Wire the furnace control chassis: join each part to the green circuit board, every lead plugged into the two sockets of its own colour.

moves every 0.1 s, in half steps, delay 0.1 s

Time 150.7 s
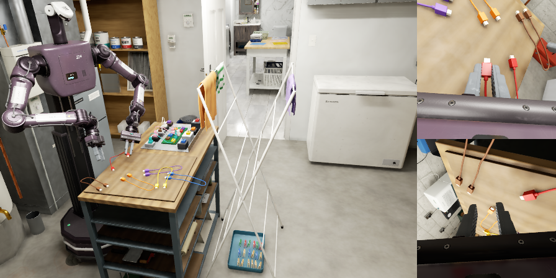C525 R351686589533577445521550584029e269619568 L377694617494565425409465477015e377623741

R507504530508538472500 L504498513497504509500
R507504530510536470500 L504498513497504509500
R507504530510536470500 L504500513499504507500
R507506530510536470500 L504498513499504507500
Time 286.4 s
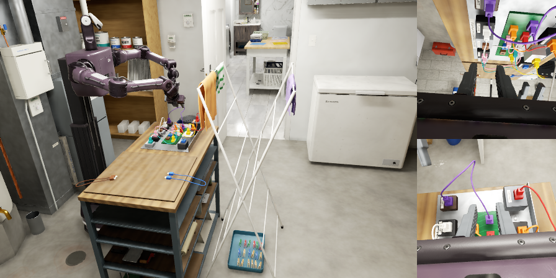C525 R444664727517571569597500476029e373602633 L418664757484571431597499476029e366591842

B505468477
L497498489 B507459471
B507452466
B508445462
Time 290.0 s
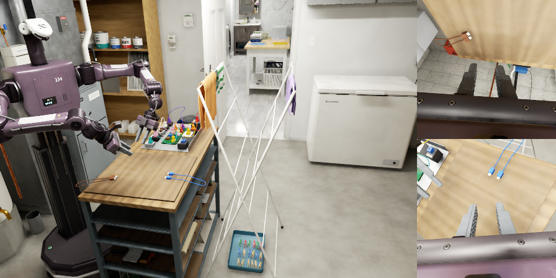C525 R401657556552573543528533410029e291605508 L404665593462582457590522463029e394590687

R492484500524550521500 L530512490527464504500
R493486499523550520500 L531514491525464503500
R493486499524550518500 L531514491524462501500
R492486500526550517500 L530514493524460501500
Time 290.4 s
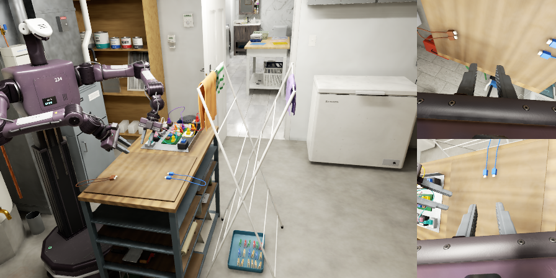C525 R400654555555575536492548413029e290607508 L411668592469588464595529491029e396590681

R491486497526550517500 L528514491523460500500
R491488497527550515500 L530516490521462498500
R492488500527552512500 L531518491521460498500
R492488500527552512500 L531518491520458497500
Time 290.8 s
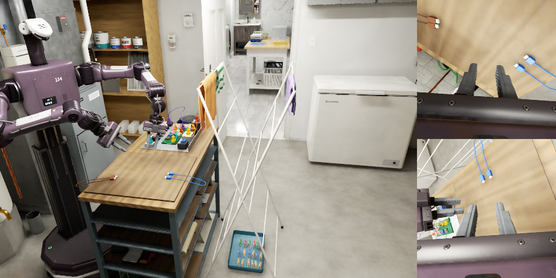C525 R399651555558576530455560434029e289609509 L418671590478593472592529525029e398591674

R493488499527552512500 L530516490517458497500
R493490499527552510500 L531518491517458497500
R492490500528550508500 L531520491517458494500
R493490499528550508500 L530522490517458494500
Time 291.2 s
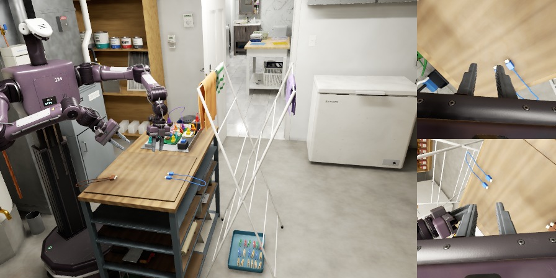C525 R398649555561576521430565470029e289613510 L426676588487597480579522557029e399592665

R493492499527552507500 L530524490514458494500
R493492499528552505500 L531526491513458493500
R492492500530552504500 L532528493511456491500
R492494500530552501500 L531532491510456490500
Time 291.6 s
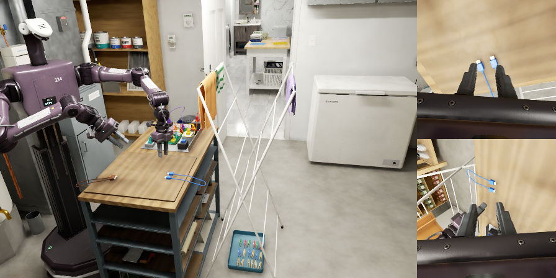C525 R397647554564576512423561519029e290617512 L434682586497599489554510584029e399595653

R493498499528550500500 L530538490510458490500
R493500499525544500500 L528544491510462490500
R494506497520532500500 L520546494506472491500
R496508499511520500500 L508540497503482494500
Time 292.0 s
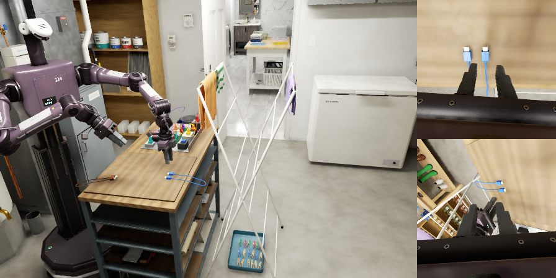C525 R396647554566575505435554553029e290620513 L441691584505600497529502596029e397599644

R496504501504510499500 L503522500
R497498503501502499500
hold
R497498500 L496498501
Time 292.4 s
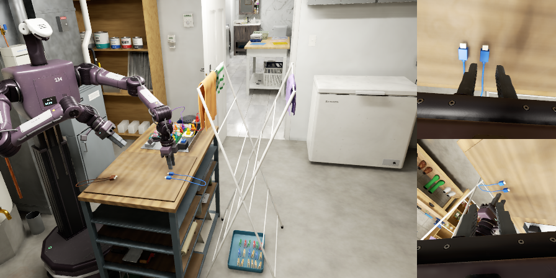C525 R396649554567574503440551562029e289621514 L443696583508600499521500598029e395602640

L496500501
L493514499
L489530497
L489536497
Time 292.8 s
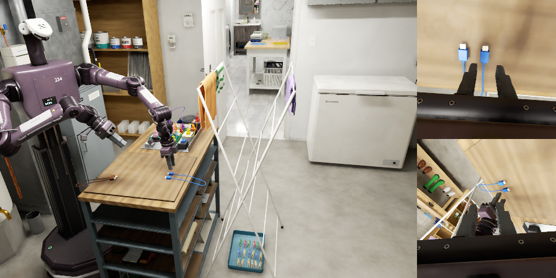C525 R396648554567574503440551562029e289621514 L443698583508600498521500598029e395603640

L490536499
L493528501
L493520501500500500471
L496508501
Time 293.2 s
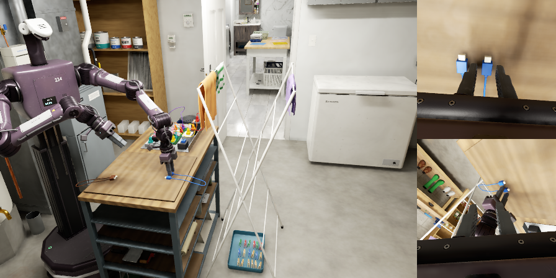C525 R396649554567574503440551562029e289621514 L441707582508600499522500598029e393608637

hold
hold
hold
hold
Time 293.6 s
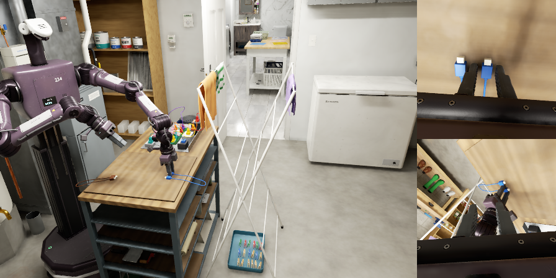C525 R396648554567574503440551562029e289621514 L441707582508600498522500598021e393608636

hold
hold
L494492503
L493470501500498500500
L493444501500492500500
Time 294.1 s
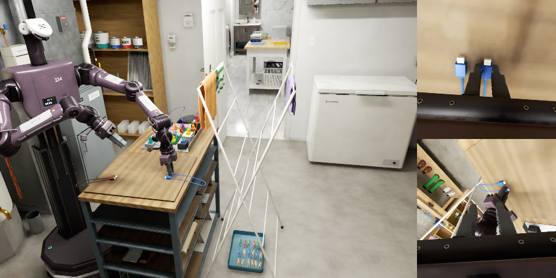C525 R396649554567574503440551562029e289621514 L441707582507600498522500598015e393608637

L489418500499476501500e514460514
L482406496497460503500
L476418493497448503500
L473442493499440504500
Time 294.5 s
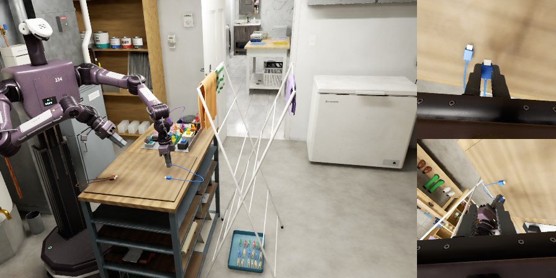C525 R396648554567574503440551562029e289621514 L439689581507600498499502600015e397598644

L474460492499438504500e500478483
L474470489499438504500e498470479
L473478490500438503500e497472477
L472484492500438503500e497476477
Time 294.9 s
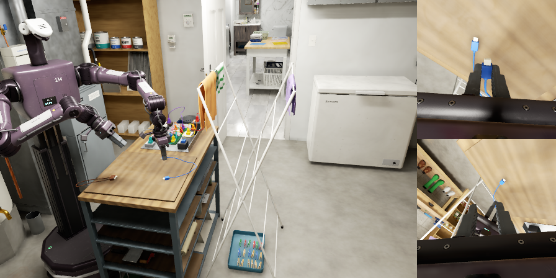C525 R396648554567574503440551562029e289621514 L435681579505600500459502591015e397594643

R496498501 L474488492500436503500e493478479
L474492492500436503500e493474476
L474496492500438503500e491478477
L474496492500438503500e493482479
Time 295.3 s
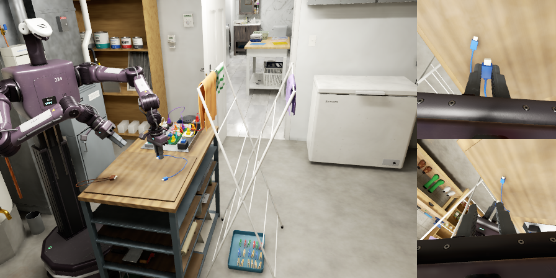C525 R396648554567574503440551562029e289621514 L429679577502600501421501562015e397588640

L476498490501436501500e490484473
L474500492501436501500e493494479
L474502492501438501500e494498480
L474502492501438501500e493506482
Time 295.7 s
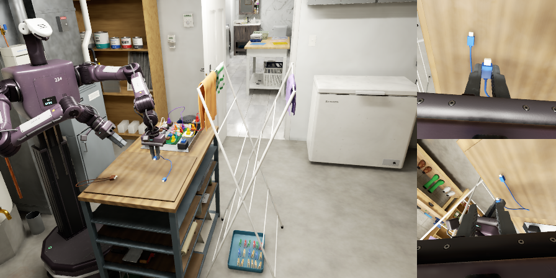C525 R395649554567574503440551562029e289621514 L425679575500600503402499519015e396585637

L474504492504438501500e493510476
L473508493504436501500e490506476
L476506490503436500500e490506479
L474508492503438500500e493508482
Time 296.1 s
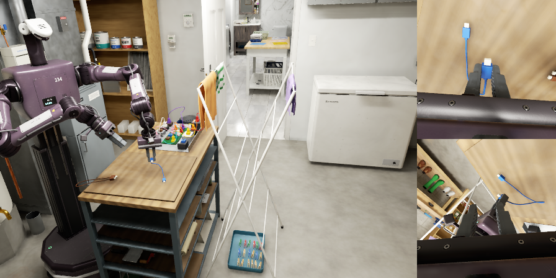C525 R396649554567574503440551562029e289621514 L419681572497600505406499466015e395585634

L477512495503444500500e491512483
Re503496497 L480516495503454500500
L489530497
L496546501500500500500
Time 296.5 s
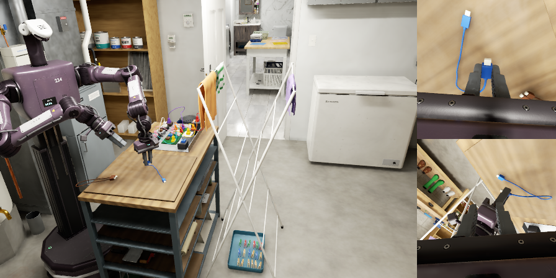C525 R395649554567574503440551562029e290621514 L415683571495600505424500435015e394587632

L499562504500510500500
L499566501500512500500
L499564501501510499500
L499556501500508497500
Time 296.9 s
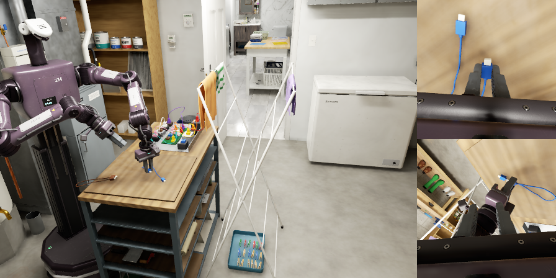C525 R396649554567574503440551562029e289621514 L415696571495600506422499437015e392594628

L497544503499506499500
L497530503500502500527
L497514503500500500500
hold
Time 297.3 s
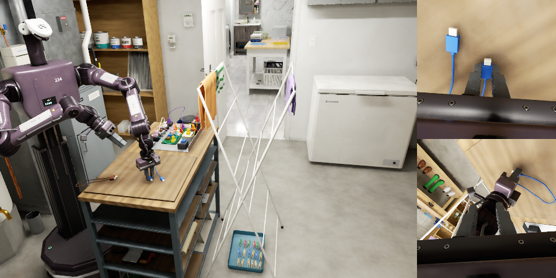C525 R395648554567574503440551562029e289621514 L415707571495600507420500441015e389601625

hold
hold
hold
L500494503499500499500
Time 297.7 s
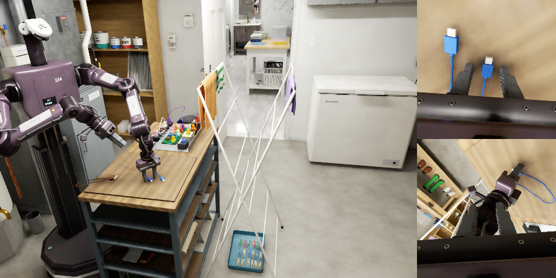C525 R395648554567574503440551562029e289621514 L415707571495600506419500441042e390601625

L506478506491500494500
L516460510481500487500
L530458515467500476500e545488617
L540464519453502468487
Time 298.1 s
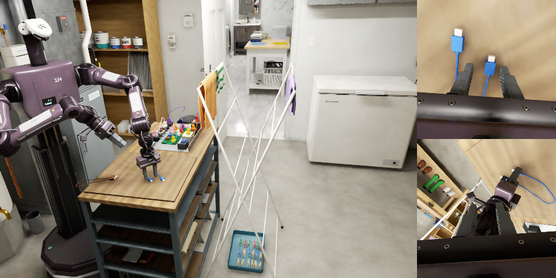C525 R395649554567574503440551562029e289621514 L418702571503600496419500441042e397597642

L545472519447502465500
L544478518447500465500
L541486515450500465500
L540488514454500467500
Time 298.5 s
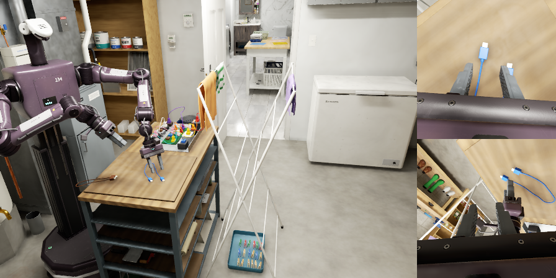C525 R396648555567574503440551562029e289621514 L427697576526590465419500441038e399598666

L530492512463500475500e488516552
L521494510473500482500
L510496504486500489500
hold
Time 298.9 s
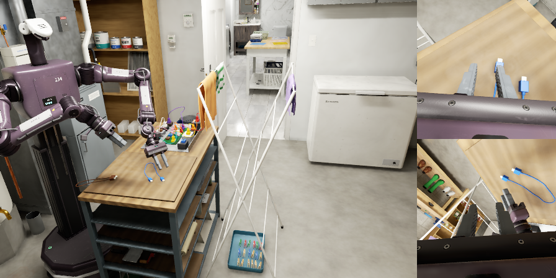C525 R396648554567574503440551562029e289621514 L435695579543569442420500441029e395601681

L497500500499502499500
hold
L497500500500500500500
hold
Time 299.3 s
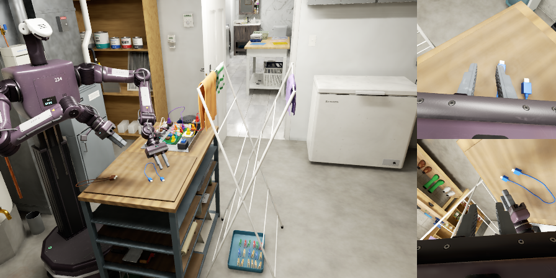C525 R396649554567574503440551562029e289621514 L435695579543568441419500441029e395601681

B500501500
B497508502
B491520507
B485533511
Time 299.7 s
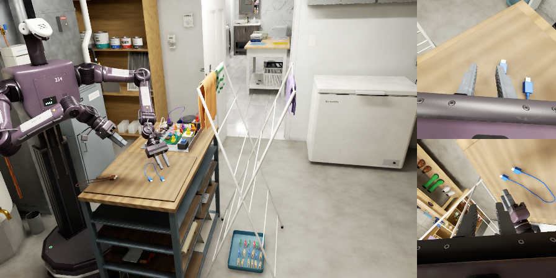C525 R396649556567574504440551562029e290621515 L435695580544568441420500441029e396601682

L500496514 B481542514
L497496514 B481546514
B483540513
B487529510
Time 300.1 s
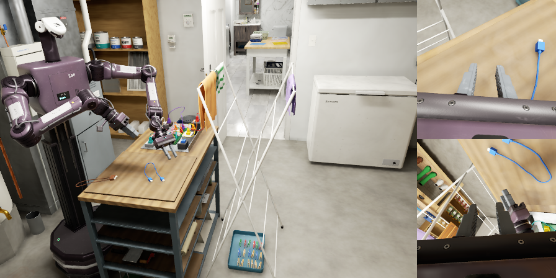C525 R405648583566575506437551558029e298621533 L443695609546568443422499437029e397601706

B493514505
hold
hold
hold
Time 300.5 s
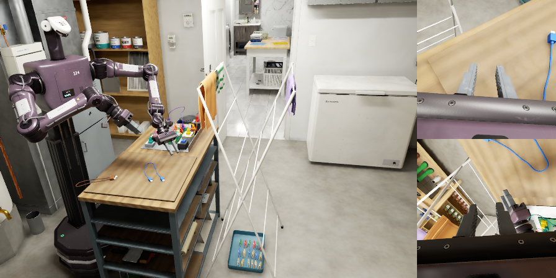C525 R406648589566574507437551558029e301621541 L443695615547568444423500436029e399601716

hold
hold
hold
hold
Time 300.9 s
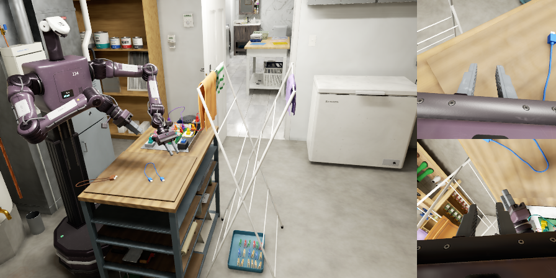C525 R406648590566574507436551558029e302621541 L444695616547568443423500436029e398601716

hold
hold
R497500497500502500500 L494496497500500497500
R497496489504512501500 L489484486500498486500
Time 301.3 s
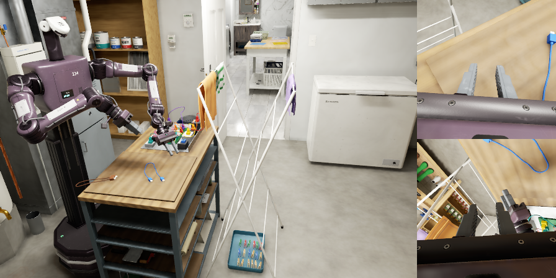C525 R406649588566574507437551558029e301621541 L443695615547568444423501436029e398601716

R497498475509526506500 L478472468498496473500
R497510455516542507500 L467470442498496465500
R497526438518552507500 L461474425498498465500e511528432
R496538429518556504500 L460480421500500475500e511518426
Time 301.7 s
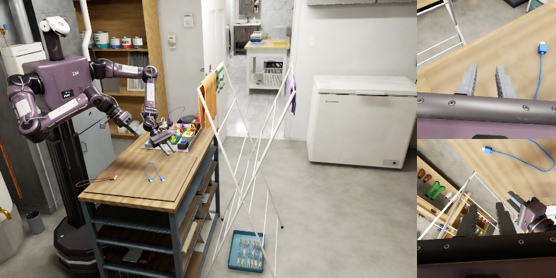C525 R407651580563578496455541579029e302621542 L438689604562555444426517435029e400605707

R498542431517558500500 L462482421501504487500e506514433
R498544431516558496500 L465486421503510503500e504508445
R496546429515556493500 L465494424503514517500
R496550429513554490500 L468508427503518528500
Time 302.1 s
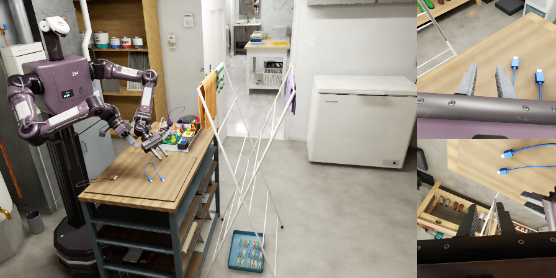C525 R407660566559578481489532594029e301625543 L432686588561555442423520439029e401607697

R497550435511546489500 L471524435505520538500
R497540455507530490500 L481536456503514531500
R496526476503516494500 L488540480502508518500
R496512493 L494526494500504508500
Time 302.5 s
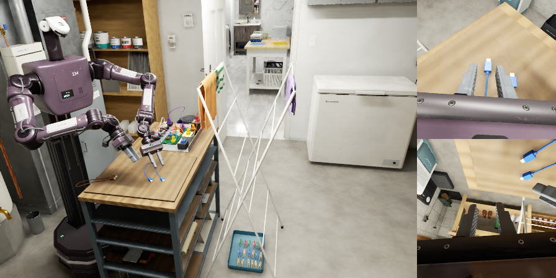C525 R408670553557576469519524595029e295629543 L428693576540567437414502448029e401609690

R496502501 L497506500500502503500
hold
hold
L497500500
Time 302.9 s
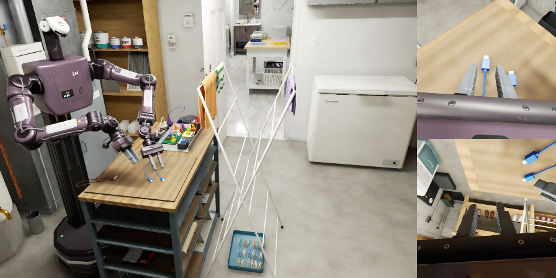C525 R408671553557576469520524595029e294629543 L427695576537568437414500450029e400611688

hold
R497500500 Le500498489
L496500501
L497500500
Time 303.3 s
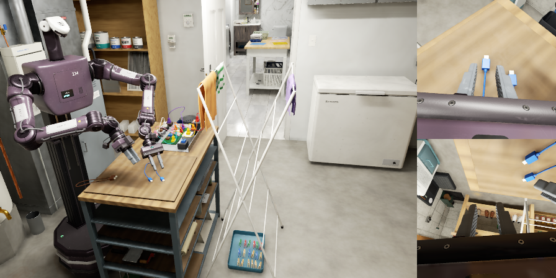C525 R408671553557576469520524595029e294629543 L428695576537568437414500449029e400610688

hold
hold
hold
L501514490
L507530482
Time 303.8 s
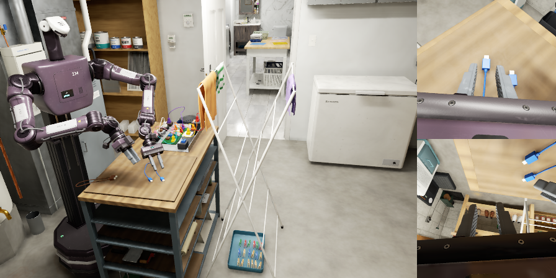C525 R408671553557576469520524595029e294629543 L428695576537568437414500450029e400610688

L508538477
L510536479
L504530484
L503518489500500500471
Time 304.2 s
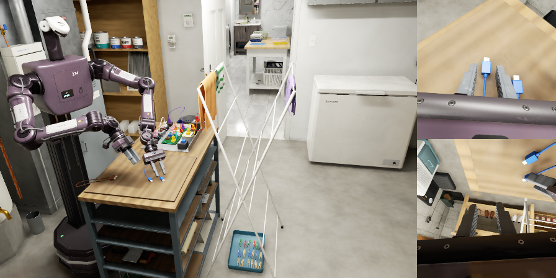C525 R408671553557576469520524595029e294629543 L430703572537568437414500450029e398615681

L499508496
hold
L499498501
hold
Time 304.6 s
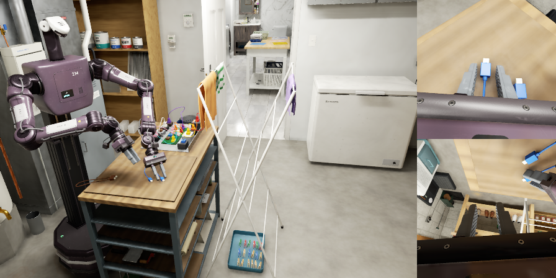C525 R408671553557576469520524595029e294629543 L431706570537568437414500450027e397617679

hold
hold
hold
L496496501
R497500503501502499500 L497482506499498501500
